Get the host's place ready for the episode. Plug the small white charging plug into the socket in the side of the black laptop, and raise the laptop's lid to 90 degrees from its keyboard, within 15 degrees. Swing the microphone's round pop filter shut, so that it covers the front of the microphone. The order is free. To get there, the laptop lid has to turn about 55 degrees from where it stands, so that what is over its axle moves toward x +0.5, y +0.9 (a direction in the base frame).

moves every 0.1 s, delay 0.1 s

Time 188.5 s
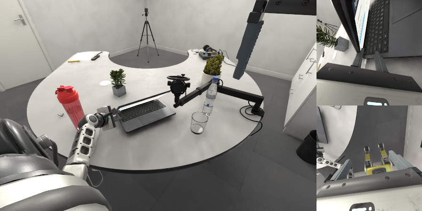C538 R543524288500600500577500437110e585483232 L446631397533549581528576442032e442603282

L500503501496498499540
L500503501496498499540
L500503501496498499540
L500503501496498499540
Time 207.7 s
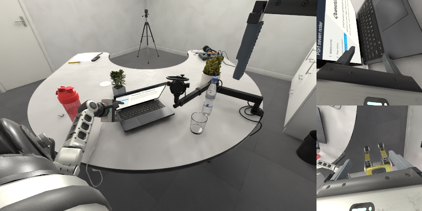C538 R543524288500600500577501437110e585483233 L450626400543562566501573432080e435597292

hold
hold
hold
hold
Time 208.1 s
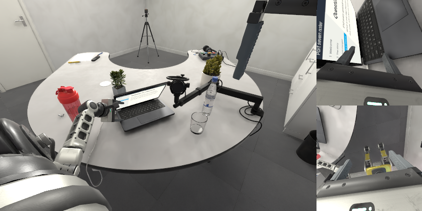C538 R543524288500600501577501437110e585483233 L450627400542561567500573432081e435597293

hold
hold
hold
hold
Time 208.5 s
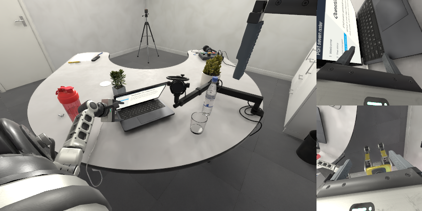C538 R543524288500600501577501437110e585483233 L450627400542561567500573432081e435597293

hold
hold
hold
hold
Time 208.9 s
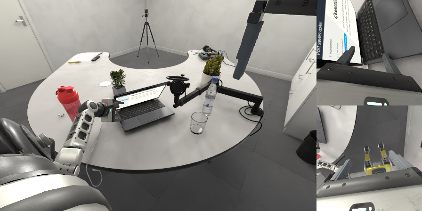C538 R543524288500600501577501437110e585483233 L450627400542561567500573432081e435597293

hold
hold
hold
hold
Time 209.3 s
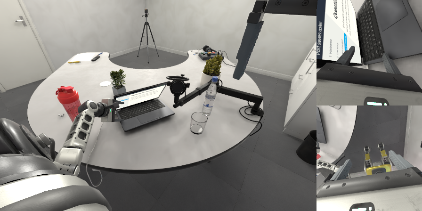C538 R543524288500600501577501437110e585483233 L450627400542561567500573432081e435597293

hold
hold
hold
hold
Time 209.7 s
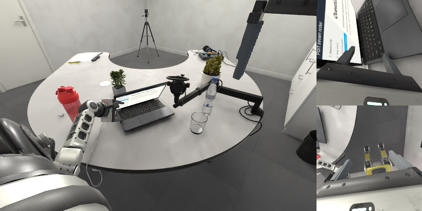C538 R543524288500600501577501437110e585483233 L450627400542561567500573432081e435597293

hold
hold
hold
hold
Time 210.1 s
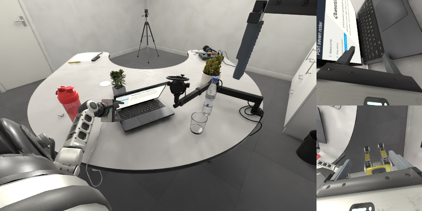C538 R543524288500600501577501437110e585483233 L450627400542561567500573432081e435597293

hold
hold
hold
hold
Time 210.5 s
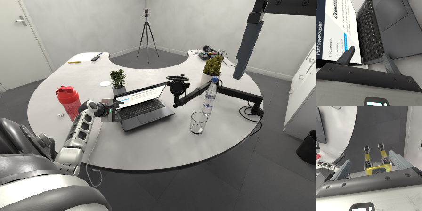C538 R543524288500600501577501437110e585483233 L450627400542561567500573432081e435597293

hold
hold
hold
hold
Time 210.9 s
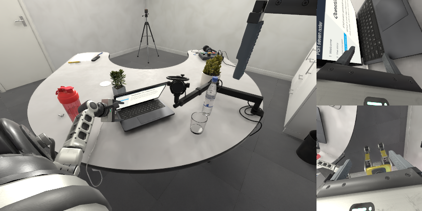C538 R543524288500600501577501437110e585483233 L450627400542561567500573432081e435597293

hold
hold
hold
hold
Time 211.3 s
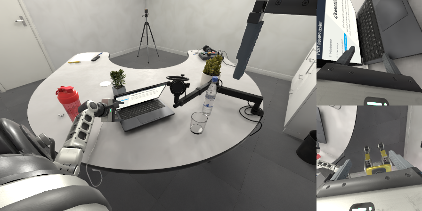C538 R543524288500600501577501437110e585483233 L450627400542561567500573432081e435597293

hold
hold
hold
hold
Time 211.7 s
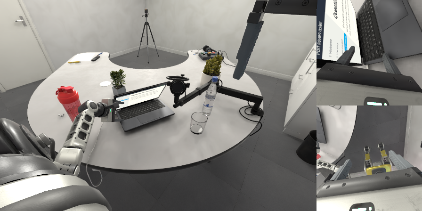C538 R543524288500600501577501437110e585483233 L450627400542561567500573432081e435597293

hold
hold
hold
hold
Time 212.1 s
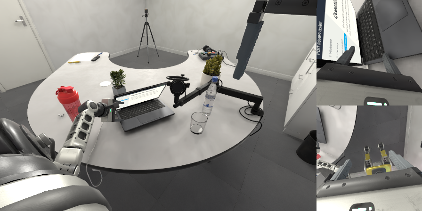C538 R543524288500600501577501437110e585483233 L450627400542561567500573432081e435597293

hold
L498516503497499496515
L498513501500499499505
L499511500502499500500
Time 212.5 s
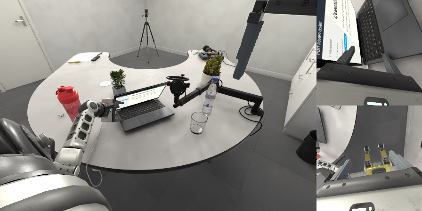C538 R543524288500600500577500437110e585483232 L450627399542561567499575433080e435598290

L500507500503499500494
L500505500502499500500
L501499500502499500500
L502497499
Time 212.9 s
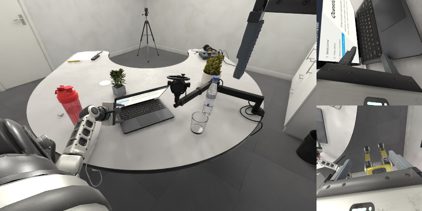C538 R543524288500600500577500437110e585483231 L451629397540558571497578438073e437599286

hold
hold
L500500500500500500482
hold
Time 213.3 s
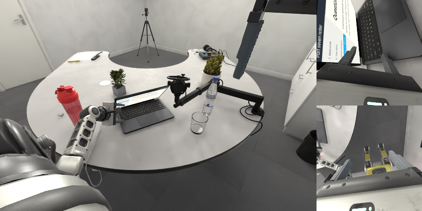C538 R543524288500600500577500437110e585483231 L451628397539558572497579438068e437600286

hold
hold
L500501499500500500497
L500502498499499500500
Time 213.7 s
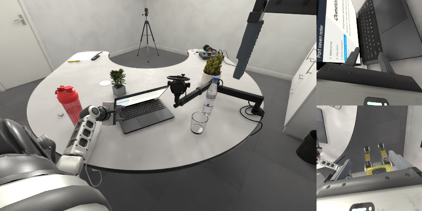C538 R543524288500600500577500437110e585483231 L451628397539558572497579438052e436600286

L501502495497497500490
L503504491494495501500
L503505487491493502487
L504506484489490503500e512506492
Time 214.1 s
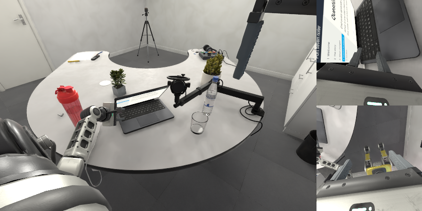C538 R543524288500600500577500437110e585483231 L452629394535562570500575433030e438601284

L504506483488489503493e515506493
L503506485488488503500
L501506488488488503496
L500506490487488502500
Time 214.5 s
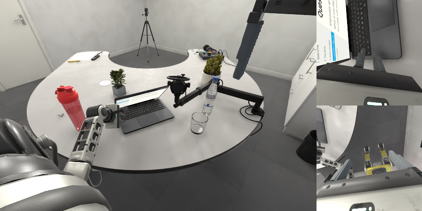C538 R543524288500600500577500437110e585483231 L453632387519577561511560421018e444603282

L500506493487488502495
L499506494487488503500
L499506494487489503496
L499505494487489503500
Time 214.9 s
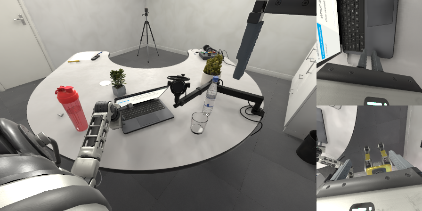C538 R543524288500600500577500437110e585483231 L453635384506588547524545414009e448602288

L500505493487488503500
L500505493488488503500
L500505493488489503497
L500504494489490503500
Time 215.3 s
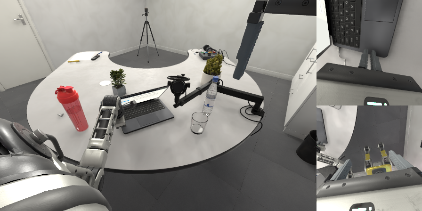C538 R543524288500600500577500437110e585483231 L453637381495595530537530412003e452600294

L500503495490491502495
L500503496493494501500
L500502498496496501500
hold
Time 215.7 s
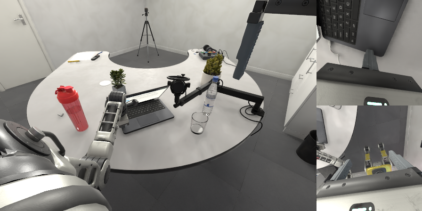C538 R543524288500600500577500437110e585483231 L453638379490598519546521414000e455598298

hold
hold
L498500503500501500500
L496501506
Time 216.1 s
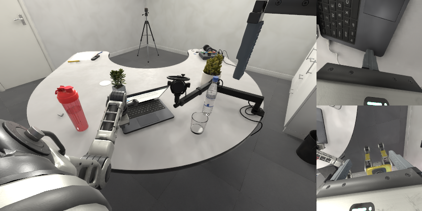C538 R543524288500600500577500437110e585483231 L453638380490598519546521414000e454598299

L494501508500502500500
L493501509
L494502508500502500500
L497503506500501499510
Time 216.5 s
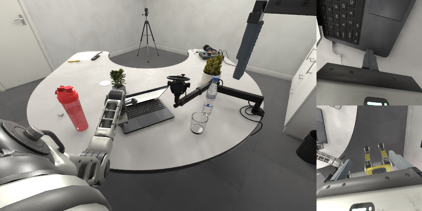C538 R543524288500600500577500437110e585483231 L450639383491598519543521412000e453596302

L498506503498500499506
L499511501496500498521
L497513503495500498500
L495513507496500498538
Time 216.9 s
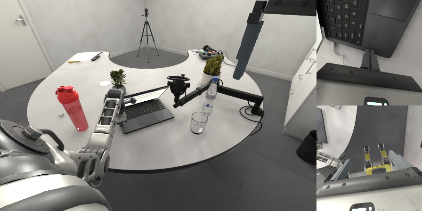C538 R543524288500600500577500437110e585483232 L449638386491598519543521412013e452594305

L496515504495500498500
L498516501493499497521
L496514505494499498500
L497516502493499497521
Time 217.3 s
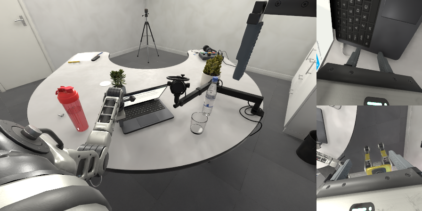C538 R543524288500600500577500437110e585483232 L447637390489596525542527414055e452594306

L495514506494499497500
L497516502493499497521
L495514506493499497500
L497517502492499497500
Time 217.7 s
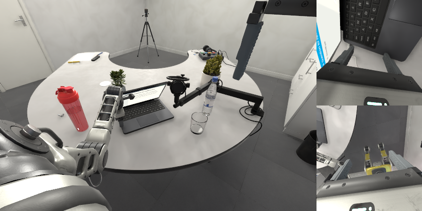C538 R543524288500600500577500437110e585483232 L445635394487595528542531415090e451592307

L497516503
hold
hold
hold
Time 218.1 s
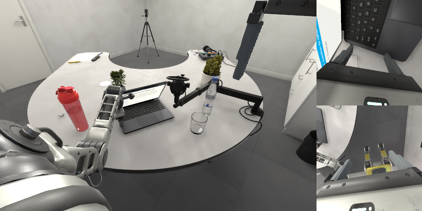C538 R543524288500600501577500437110e585483233 L445635394487595528542531415091e451592308

L499510501496499498500e505498503
L501505499499500500484
L502501498499500499500
L502496497498499499474
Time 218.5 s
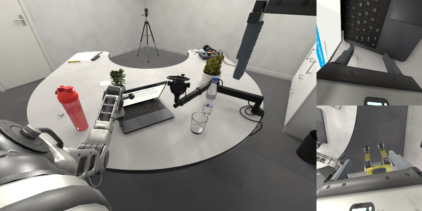C538 R543524288500600500577500437110e585483231 L446635392486595530541533415075e452594305

L502499495495499498500
L503503495493500497473
L502507495492500496500
L502508494491499496479
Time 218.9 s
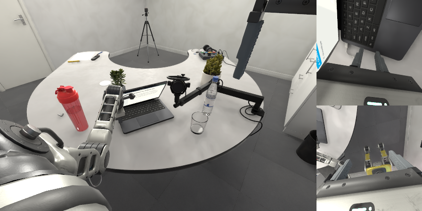C538 R543524288500600500577500437110e585483231 L447635391489597523542526413021e453592307

L502506494492499496500
L502505496494500497500
L501505499496500498500
L499506501498500499506
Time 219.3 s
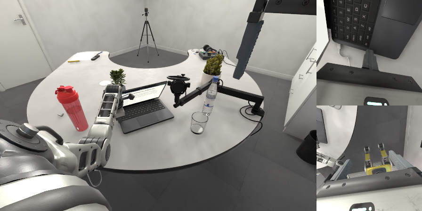C538 R543524288500600500577500437110e585483231 L447638389494599513544514411000e453590310

L498509502498500499500
L498513500496500498522
L496516503494500498500
L498520498492500496522
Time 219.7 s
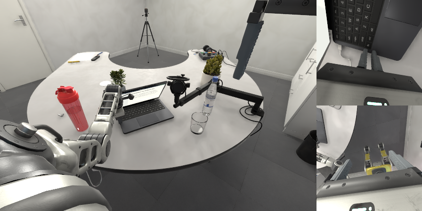C538 R543524288500600500577500437110e585483232 L446638392493599515544516411019e452588313

L496519502492500497500
L498521499491499496523
L496519503492499496500
L497521499491499496522
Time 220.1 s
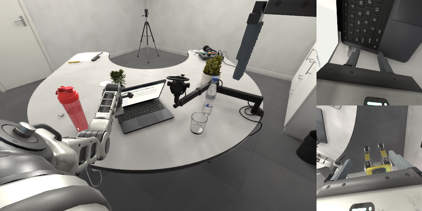C538 R543524288500600500577500437110e585483233 L444637397491598520543521412057e452587314

L495520503491499496500
L497522500490499496523
L495520504491499496500
L496523500
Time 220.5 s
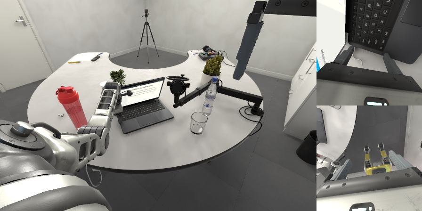C538 R543524288500600501577501437110e585483233 L442635401490597522543524413092e451584318

L496523501
L496522501492499497500
L497515502496499499500
L498507504499500500500
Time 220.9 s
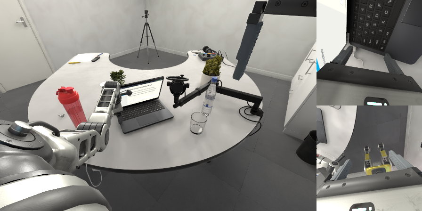C537 R543524288500600501577501437110e585483234 L441636401489597523543525413092e450585317

hold
hold
hold
hold
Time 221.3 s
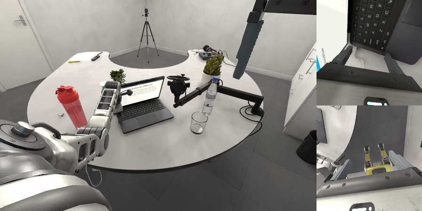C538 R543524288500600500577500437110e585483232 L442635401489596524542527413094e451585316

L501507499497499498476
L503506495496499498460
L503505492492500496470
L504502490490500495467
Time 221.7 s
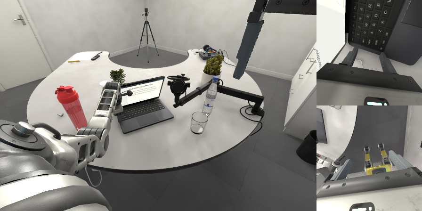C538 R543524288500600500577500437110e585483231 L443637398490597521543523413049e451585315

L505503489488500494500
L506506488488500494479
L505506488489500495500
L504505489491500496500
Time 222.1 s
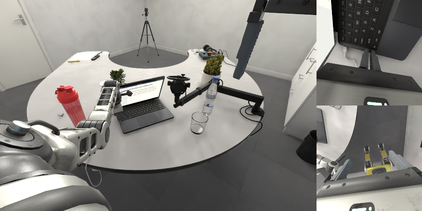C538 R543524288500600500577500437110e585483231 L445639393499600503544503410000e452580320

L502503494494500498500
L501502498
hold
hold
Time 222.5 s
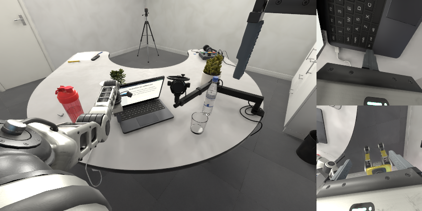C538 R543524288500600500577500437110e585483232 L446639392501600498544497410000e452578322

R500502501
R500504501 L500501500
R500507501e500507500 Le500509499
R500511501e500511500 Le500514499
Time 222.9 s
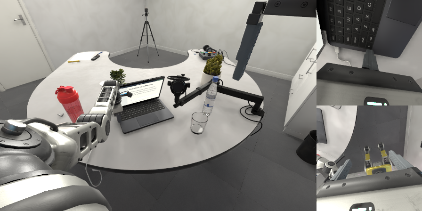C538 R543525288500600500577500437110e585483232 L446638392501600498544498410000e452578321

R500513501e499514500 Le500516499
R500515501e500515500 Le500516500
R500518500e500518500 Le499518500
R500520500e500520500 Le499519501
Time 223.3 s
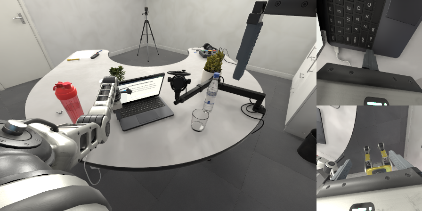C538 R543524288500600500577500437110e585484232 L446632391501600498544497410000e452580321

R499520501e500521500 Le500519501
R500520501e500520500 Le500518502
R500520501e500520500 Le500517502
R500519501e500519500 Le499516502
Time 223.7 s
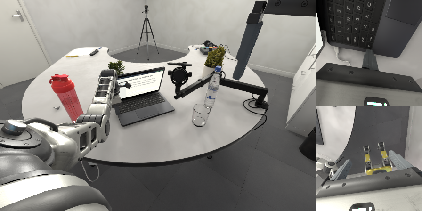C538 R543524288500600500577500437110e585483232 L446622391501600498544498410000e452578322

R500518501e500517500 Le499514502
R500515500e500515500 L500501501e500512502
R500512500e500512500 Le500510502
R500509500e500509500
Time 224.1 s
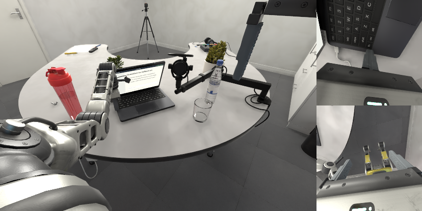C538 R543524288500600500577500437110e585484232 L446616392501600498544498410000e451577323

R500506501e500505500 L500502501
hold
L500502500
hold
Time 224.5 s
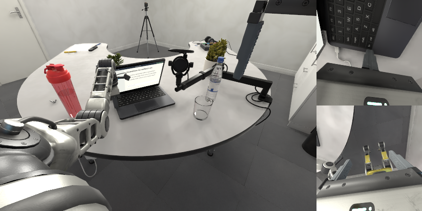C538 R543524288500600500577500437110e585483232 L446614392501600498544498410000e451576323

hold
L501500503504500497500
L502499506508500494500
R499500500 L501499509509500493500
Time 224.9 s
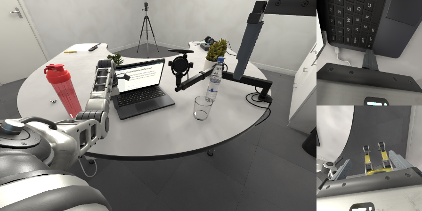C538 R543524288500600500577500437110e585483231 L446614393505600504544501410000e451578321

L501502508507501494510
L500508505503501496506
L499514501497500497508
L498517502495499497500
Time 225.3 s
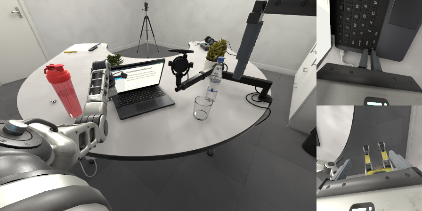C538 R543524288500600500577500437110e585483232 L446614395511599509543503410002e450578322

L495519507495499498523
L496520504494499497500
L497521502494499497514
L496520505494499497500
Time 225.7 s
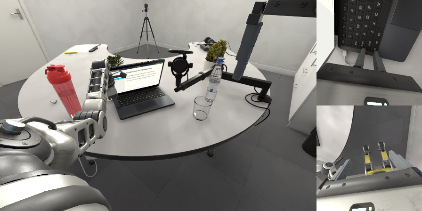C538 R543524288500600501577501437110e585483233 L444614399510599512543507410033e449576324

L497520502493499497513
L496520504493499497500
L497521502493499497514
L496520505
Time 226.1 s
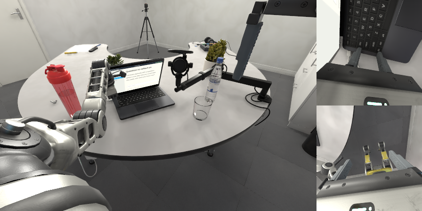C538 R543524288500600501577501437110e585483233 L443613401509598515543510410056e449575324

L497521502492499497514
L496521505493499497500
L497521502492499497514
L496520505493499497500
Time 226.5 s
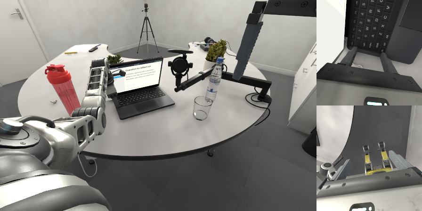C538 R543524288500600501577501437110e585483233 L442612404508598516543511410079e448573326

L497522502493499497514
L496521505
L496522504
hold
